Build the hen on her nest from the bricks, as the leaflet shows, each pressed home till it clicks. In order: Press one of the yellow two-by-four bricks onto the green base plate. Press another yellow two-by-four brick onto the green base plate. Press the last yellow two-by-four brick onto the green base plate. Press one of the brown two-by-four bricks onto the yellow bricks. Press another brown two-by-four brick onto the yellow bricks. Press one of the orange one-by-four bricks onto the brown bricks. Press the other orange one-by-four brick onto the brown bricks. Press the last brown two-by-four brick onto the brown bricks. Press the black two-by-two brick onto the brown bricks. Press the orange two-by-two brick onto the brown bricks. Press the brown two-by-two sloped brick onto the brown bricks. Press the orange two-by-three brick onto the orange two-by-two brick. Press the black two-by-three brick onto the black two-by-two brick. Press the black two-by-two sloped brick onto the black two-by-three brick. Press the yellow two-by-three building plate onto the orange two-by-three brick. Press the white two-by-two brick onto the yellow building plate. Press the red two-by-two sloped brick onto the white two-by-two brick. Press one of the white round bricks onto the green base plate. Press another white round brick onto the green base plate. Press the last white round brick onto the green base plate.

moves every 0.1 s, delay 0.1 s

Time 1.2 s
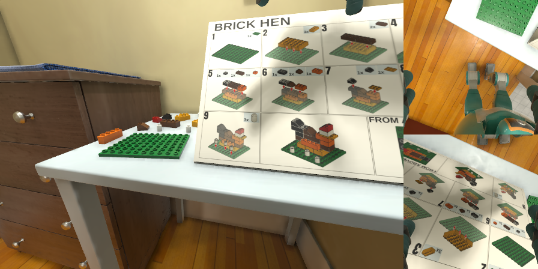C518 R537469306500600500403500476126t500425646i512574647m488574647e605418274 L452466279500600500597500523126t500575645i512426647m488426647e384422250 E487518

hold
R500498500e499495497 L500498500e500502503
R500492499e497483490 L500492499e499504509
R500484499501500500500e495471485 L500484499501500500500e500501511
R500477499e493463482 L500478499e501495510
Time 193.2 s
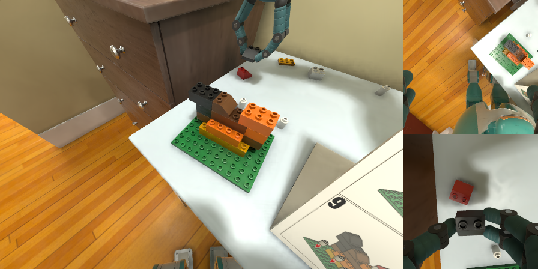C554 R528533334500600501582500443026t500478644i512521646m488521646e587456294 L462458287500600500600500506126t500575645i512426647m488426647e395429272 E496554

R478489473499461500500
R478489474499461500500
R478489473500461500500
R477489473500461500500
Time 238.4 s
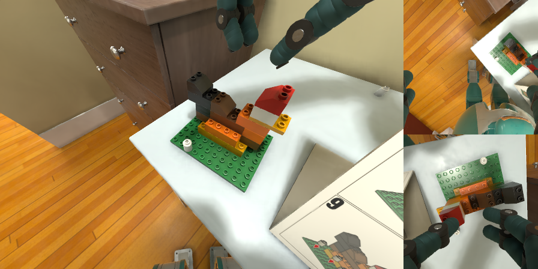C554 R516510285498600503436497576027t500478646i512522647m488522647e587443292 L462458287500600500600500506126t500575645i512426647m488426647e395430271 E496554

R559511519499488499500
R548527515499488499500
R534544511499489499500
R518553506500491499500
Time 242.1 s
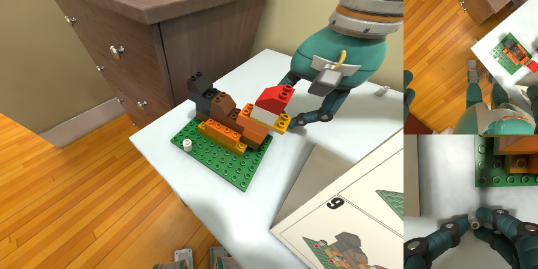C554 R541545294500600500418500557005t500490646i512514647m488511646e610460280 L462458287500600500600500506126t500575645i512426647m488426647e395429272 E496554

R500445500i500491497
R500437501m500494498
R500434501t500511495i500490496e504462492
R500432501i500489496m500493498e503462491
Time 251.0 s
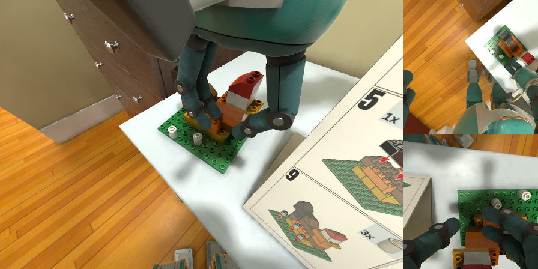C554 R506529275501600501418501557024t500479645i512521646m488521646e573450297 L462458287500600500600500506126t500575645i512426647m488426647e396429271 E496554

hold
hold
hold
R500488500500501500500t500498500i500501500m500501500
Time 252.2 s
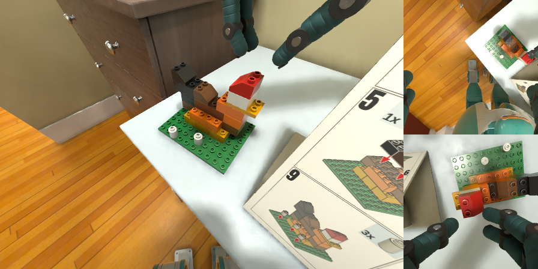C554 R518514292501600500433500574027t500477645i512522646m488522646e590441291 L462458287500600500600500506126t500575645i512426647m488426647e395429272 E496554

R538515547500516500500
R543514541501516500500
R548515533501517500500
R553513524501518500500
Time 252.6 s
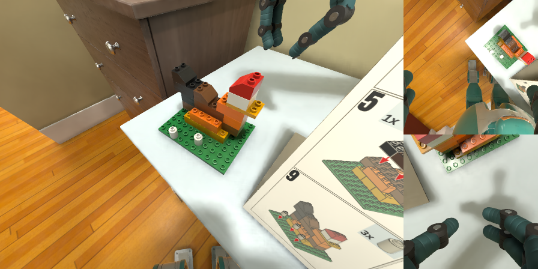C554 R535521312501600500452501588027t500477645i512522646m488522646e602445285 L462458287500600500600500506126t500575645i512426647m488426647e395429272 E496554

R557512517500517500500
R559511512500517500500e527497476
R559510510500516500500e525497476
R560510510500516500500e523500476
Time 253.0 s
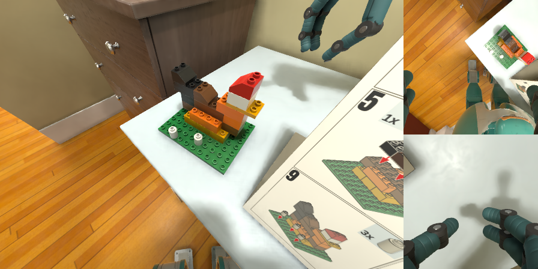C554 R559526320500600500477500597027t500477645i512522646m488522646e614445276 L462458287500600500600500506126t500575645i512426647m488426647e395429272 E496554

R560511510500515499500
R561510510501514499500
R560512509500512500500
R556515509500511500500
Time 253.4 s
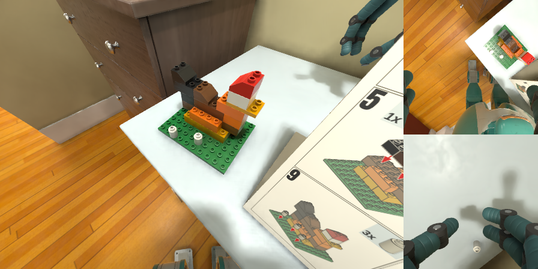C554 R585530324500600500499500600027t500477645i512522646m488522646e623446266 L462458287500600500600500506126t500575645i512426647m488426647e395429272 E496554

R548518508500509500500
R531519505
R514517502501502499500
R504511501
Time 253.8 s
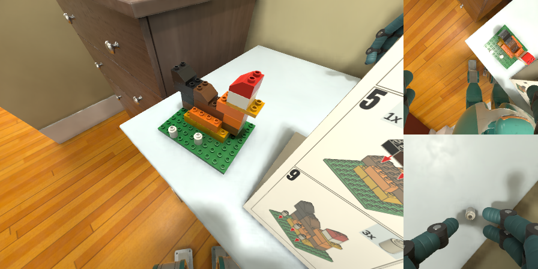C554 R605537328499600499512501599027t500477645i512522646m488522646e625449263 L462458287500600500600500506126t500575645i512426647m488426647e395429272 E496554

R501504500
R500501500500500500500
hold
R500501499
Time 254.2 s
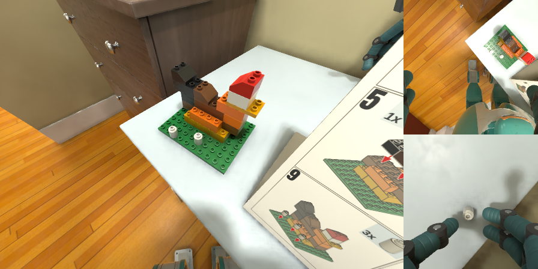C554 R607540328500600500512500599027t500477645i512522646m488522646e625450263 L462458287500600500600500506126t500575645i512426647m488426647e395429272 E496554

R500507497
R501514495
R501517496e498503503
R501516498
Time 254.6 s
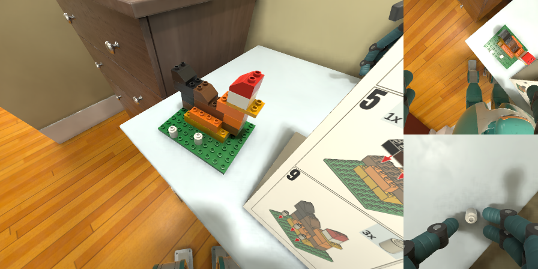C554 R607544326500600500512500599027t500477645i512522646m488522646e626452263 L462458287500600500600500506126t500575645i512426647m488426647e395429272 E496554

R500509500
hold
hold
Rt500503500i500496500m500496500
Rt500504500m500495500
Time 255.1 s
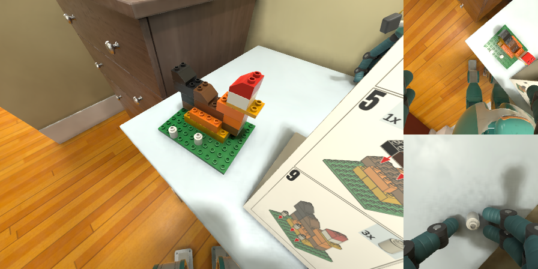C554 R607548326500600500512500599027t500477645i512521646m488522646e625453264 L462458287500600500600500506126t500575645i512426647m488426647e395429272 E496554

Ri500495500
Rt500504500i500495500m500495500
Rt500504500i500495500m500495500
Ri500495500m500495500
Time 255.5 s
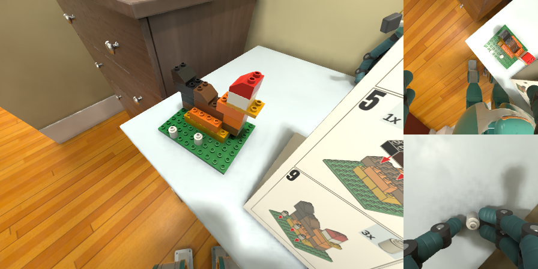C554 R607548326500600500512500599018t500481645i512517646m488517646e625453264 L462458287500600500600500506126t500575645i512426647m488426647e395429272 E496554

Rt500504500i500495500m500495500
Rt500504500i500495500m500495500
Ri500495500m500495500
Rt500499500i500500499m500495500
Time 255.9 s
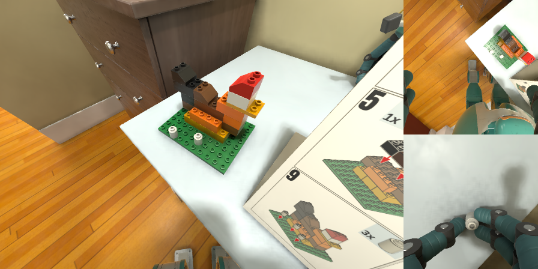C554 R607548326500600500512500599008t500486645i512511647m488511647e625453264 L462458287500600500600500506126t500575645i512426647m488426647e395429272 E496554

Rt500503499i500497499m500498499
Rt500508497i500495498m500496498
Rt500510496i500493498m500495497
Rt500507497i500495498m500496498
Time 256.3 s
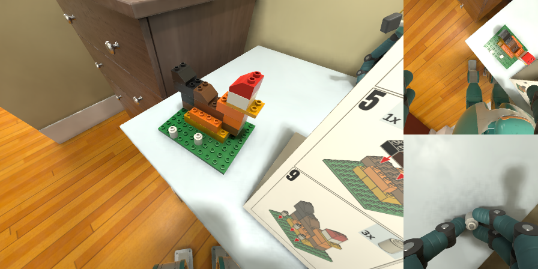C554 R607548326500600500512500599006t500487645i512510647m488509647e625453264 L462458287500600500600500506126t500575645i512426647m488426647e395429272 E496554

Rt500507498i500494498m500494498
hold
hold
R500491500t500508497
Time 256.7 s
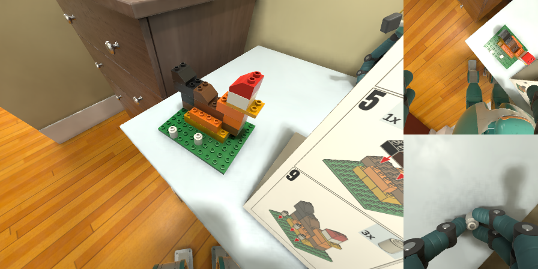C554 R607548326500600500512500599005t500487645i512510647m488509647e625453264 L462458287500600500600500506126t500575645i512426647m488426647e395429272 E496554

R500481500i500493497m500494497
R500470501
R500466500
R500471500
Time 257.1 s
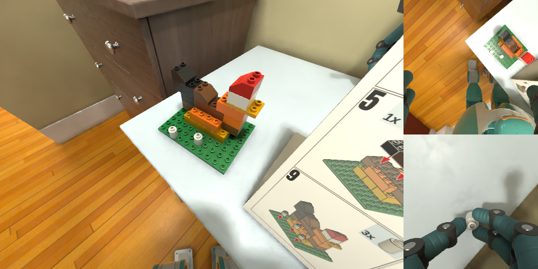C554 R607538326500600500512500599005t500487645i512510647m488509646e626449262 L462458287500600500600500506126t500575645i512426647m488426647e395429272 E496554

R500480500t500509496
R499490500
R500497500i500492497m500493497
hold
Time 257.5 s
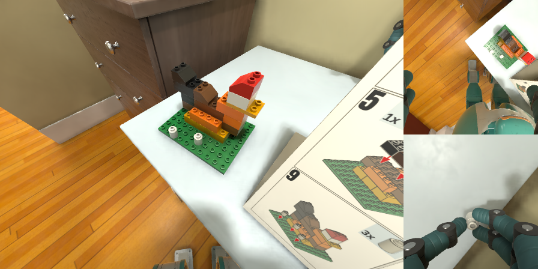C554 R607531326500600500512500599005t500488645i512510647m488509646e627446260 L462458287500600500600500506126t500575645i512426647m488426647e395429272 E496554

Rt500509496
R500500500
Re497493503
Re495488505
Re494487506
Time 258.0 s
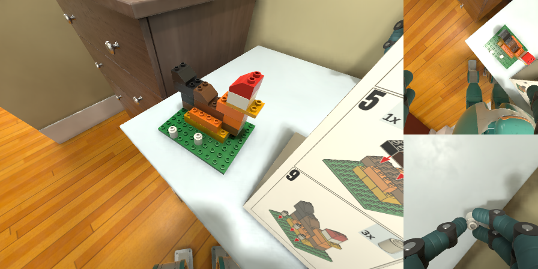C554 R607531326500600500512500599005t500488645i512510647m488509646e627445260 L462458287500600500600500506126t500575645i512426647m488426647e395429272 E496554

Re494487505
Re494488505
R500500500e493488506
Re492488507
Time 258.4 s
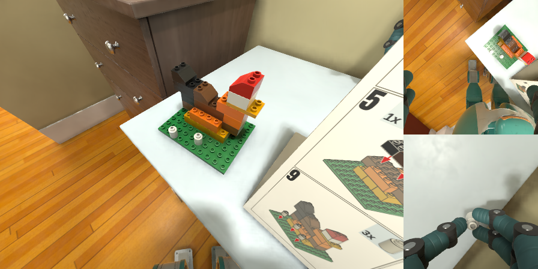C554 R607531326500600500512500599005t500488645i512510647m488509646e623438263 L462458287500600500600500506126t500575645i512426647m488426647e395429272 E496554

Re492487506
R501499500e491487507
Re491487506
Re490486506
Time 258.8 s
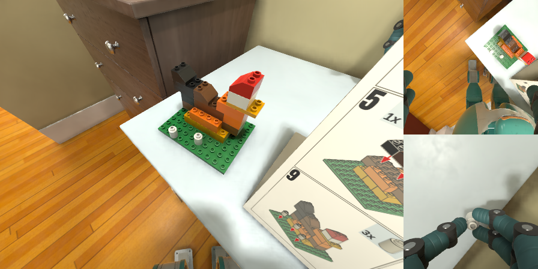C554 R607531326500600500512500599005t500488645i512510647m488509646e621433265 L462458287500600500600500506126t500575645i512426647m488426647e395429272 E496554

Re489488508
Re491490506
hold
hold
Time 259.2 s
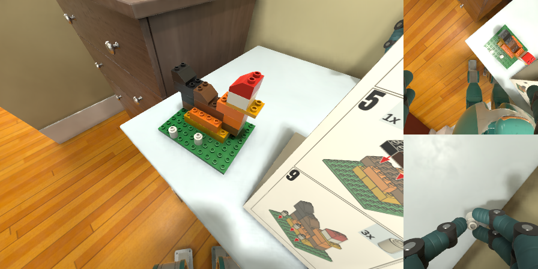C554 R607531326500600500512500599005t500488645i512510647m488509646e616428268 L462458287500600500600500506126t500575645i512426647m488426647e395429272 E496554

hold
R489498497500499500500e502500498
R475495493500497500500e505503496
R459493488500494500500e507505494
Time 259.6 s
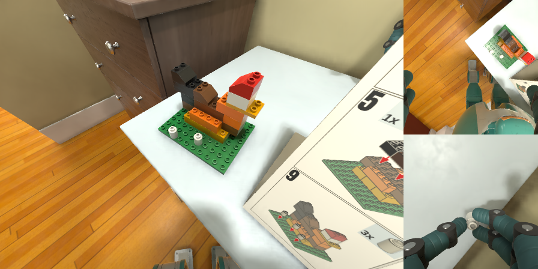C554 R605531326500600500512500599005t500488645i512510647m488509646e616428267 L462458287500600500600500506126t500575645i512426647m488426647e395429272 E496554

R448490485500493500500e504506498
R441490483500491500500e500506503
R439489483500489500500
R438488483500487500500
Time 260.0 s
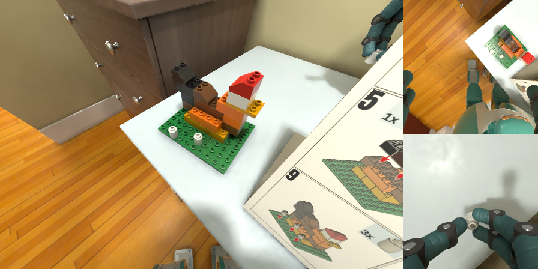C554 R584527320500600500501500600005t500488645i512510647m488509646e618430267 L462458287500600500600500506126t500575645i512426647m488426647e395429272 E496554

R438488482499487500500
R438489481499486500500e473490522
R438489482500486501500e467488523
R438489483500485501500
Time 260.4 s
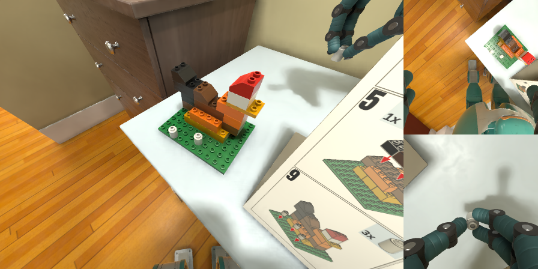C554 R558522312501600500482500598005t500488645i512510647m488509646e609427274 L462458287500600500600500506126t500575645i512426647m488426647e395429272 E496554

R439489482499485500500
R442487478499485500500
R444484472500484501500e460486514
R451480465500484501500
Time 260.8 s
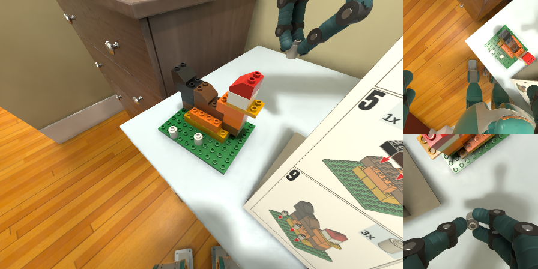C554 R532517304501600500460501592005t500488645i512510647m488509646e593423284 L462458287500600500600500506126t500575645i512426647m488426647e395429272 E496554

R458477458500485500500
R465477453500486500500
R470482452500487500500e470482499
R476500459499488500500e468491503
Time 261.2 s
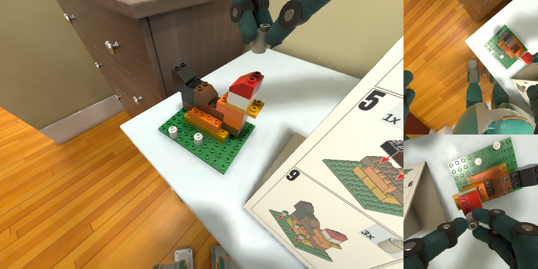C554 R513508286501600501441500580005t500488645i512510647m488509646e578415286 L462458287500600500600500506126t500575645i512426647m488426647e395429272 E496554

R482522469499489500500
R490544483500490501500
R497558494500490501500
R500562498499491500500e478541518
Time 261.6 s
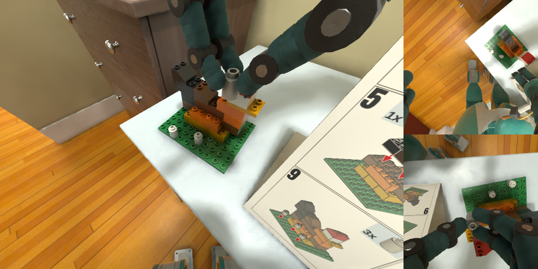C554 R505519273501600501427500568005t500488645i512510647m488509646e562421292 L462458287500600500600500506126t500575645i512426647m488426647e395429272 E496554

R500557499500492500500e480538514
R500542500e487530509
R500529499500498501500e493522506
R500513500e497510502
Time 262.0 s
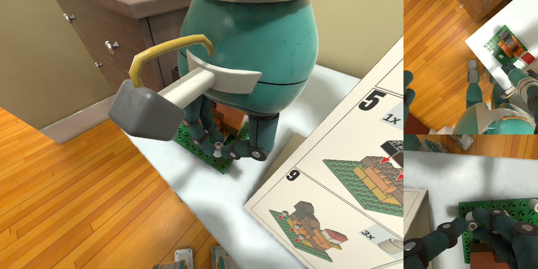C554 R505540272501600501421501561005t500488645i512510647m488509646e555435296 L462458287500600500600500506126t500575645i512426647m488426647e395429272 E496554

R501504500
hold
R500500500
hold
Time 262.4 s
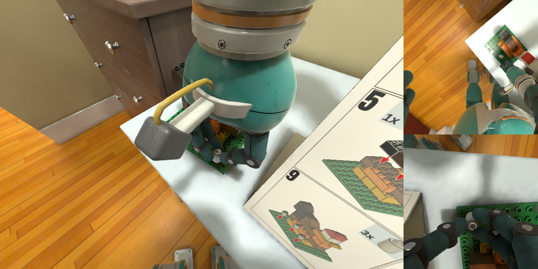C554 R505543272501600501420500560005t500488645i512510647m488509646e555436297 L462458287500600500600500506126t500575645i512426647m488426647e395429272 E496554

R500503500500500503500
R500505500501500505500
R500505500
R500504500500500501500
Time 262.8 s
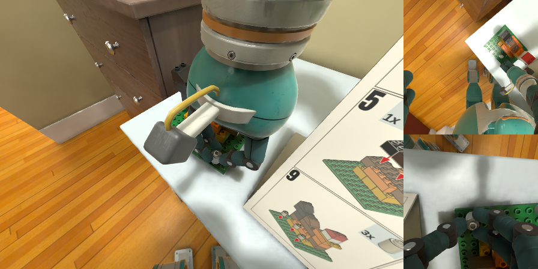C554 R505544272496600502420496561005t500488645i512510647m488509646e557437297 L462458287500600500600500506126t500575645i512426647m488426647e395429272 E496554

R500504500
R500504500
hold
hold
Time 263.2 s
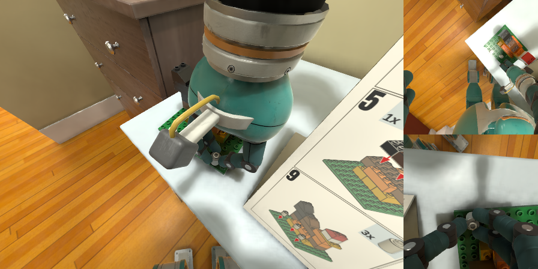C554 R505546272496600501420496560005t500488645i512510647m488509646e557439297 L462458287500600500600500506126t500575645i512426647m488426647e395429272 E496554

hold
R501501500i500491496
R501501501
hold
R500502500
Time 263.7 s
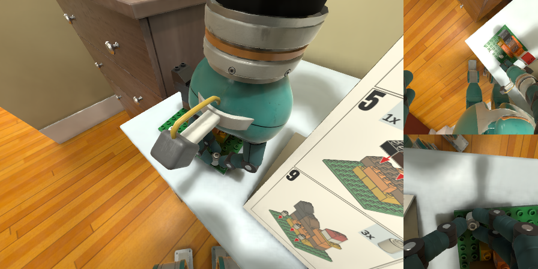C554 R505546272496600501420496560004t500488645i512510646m488509646e557439297 L462458287500600500600500506126t500575645i512426647m488426647e395429272 E496554

hold
hold
hold
R501504500t500514494i500488495m500490496
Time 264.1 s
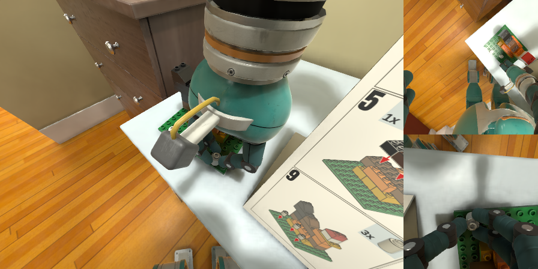C554 R505546272496600501420496560004t500488645i512509646m488509646e557439297 L462458287500600500600500506126t500575645i512426647m488426647e395429272 E496554

R501508499t500515493i500487495m500489496
R501509499500500499500i500487494m500489495
R501509499i500487495m500488495
R501510499
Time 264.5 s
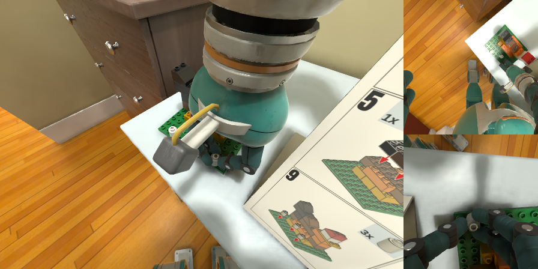C554 R505547272496600502420496560003t500489644i512509646m488508646e557441298 L462458287500600500600500506126t500575645i512426647m488426647e395430272 E496554

hold
R502509499
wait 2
R501505500t500512495i500490496m500490496
R500501500t500503499i500498499m500499499
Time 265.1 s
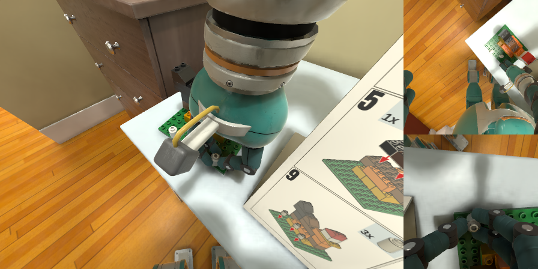C554 R505548272496600502420496560002t500489644i512509646m488508646e557441298 L462458287500600500600500506126t500575645i512426647m488426647e395430272 E496554

R500500500t500493501i500508500m500508500
R500500500t500490502i500510501m500511501
R500499500t500489502i500511501m500512501
Rt500494501
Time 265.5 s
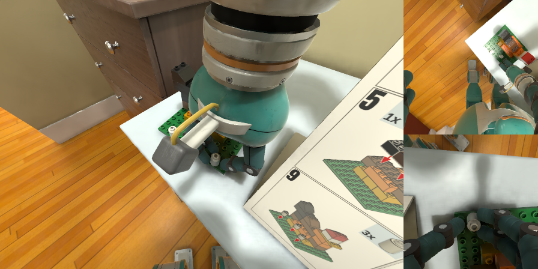C554 R505547272497600501420497561017t500482645i512517646m488516646e557440298 L462458287500600500600500506126t500575645i512426647m488426647e395429272 E496554

Ri500503500m500503500
hold
Ri500499500m500499500
hold
R500499500
R500491500
R500481500t500496500i500504500m500504500
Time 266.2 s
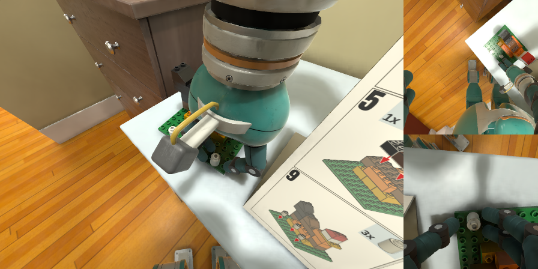C554 R505546272497600501420497560025t500478646i512521647m488521646e557439297 L462458287500600500600500506126t500575645i512426647m488426647e395429272 E496554

R499468500t500488500i500513500m500512500
R496458500t500483500i500517500m500517500e504464490
R485455498499500498500
R473459496
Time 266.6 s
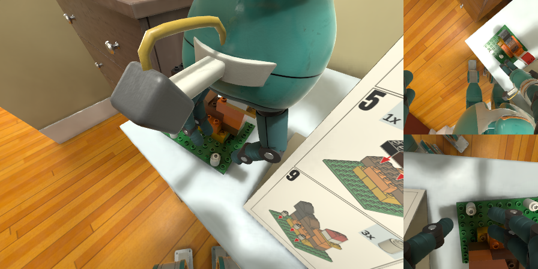C554 R504531272497600502420497560051t500465646i512533647m488533647e558425294 L462458287500600500600500506126t500575645i512426647m488426647e395429272 E496554

R464469495499500498500
R462482494499500498500
R469491496
R479495498
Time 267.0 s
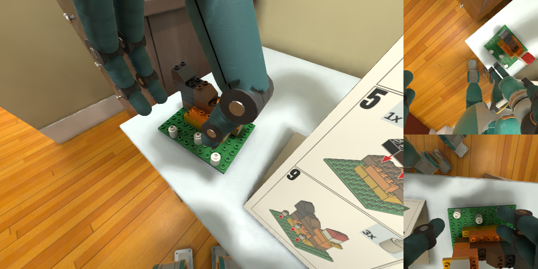C554 R491520270500600500420500560060t500461646i512538647m488538647e549421292 L462458287500600500600500506126t500575645i512426647m488426647e395429272 E496554

R490498499e490499497
hold
R500500500
R500501500499500500500
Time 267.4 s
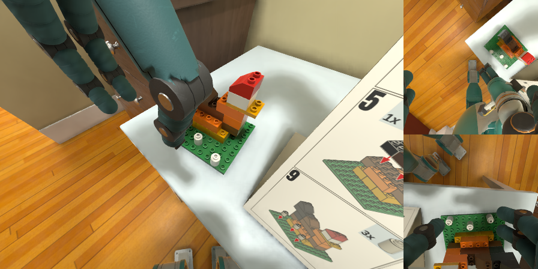C554 R485519269500600500420500560060t500461646i512538647m488538646e544421290 L462458287500600500600500506126t500575645i512426647m488426647e395429272 E496554

hold
hold
hold
hold
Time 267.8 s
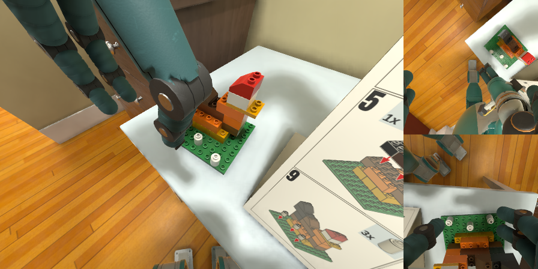C554 R485519269500600500420500560060t500461646i512538647m488538646e544422291 L462458287500600500600500506126t500575645i512426647m488426647e395429272 E496554

hold
hold
hold
hold
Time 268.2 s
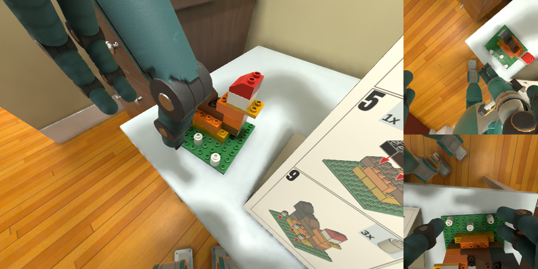C554 R485519269500600500420500560060t500461646i512538647m488538646e544422291 L462458287500600500600500506126t500575645i512426647m488426647e395429272 E496554

hold
hold
hold
hold
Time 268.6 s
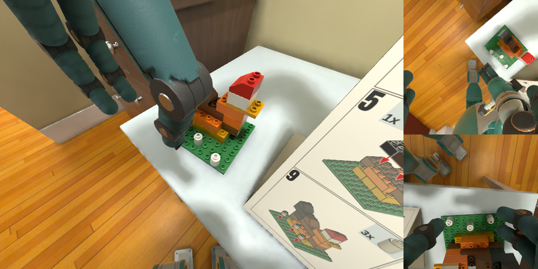C554 R485519269500600500420500560060t500461646i512538647m488538646e544422291 L462458287500600500600500506126t500575645i512426647m488426647e395429272 E496554

done
